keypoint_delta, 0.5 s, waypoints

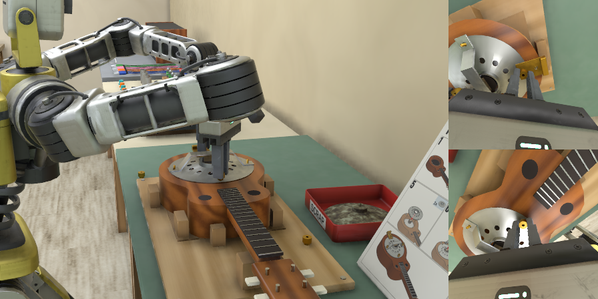R -7 391 1050, 0 100 0, -39 0 -92, 17. L -48 386 1213, 0 100 0, 29 0 96, 16. Base. Camera 485, 0 31 95, 100 0 0

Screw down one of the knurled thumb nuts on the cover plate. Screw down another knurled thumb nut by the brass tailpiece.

R500500500500500516501500484 L500500501497500515502500483 B500500500
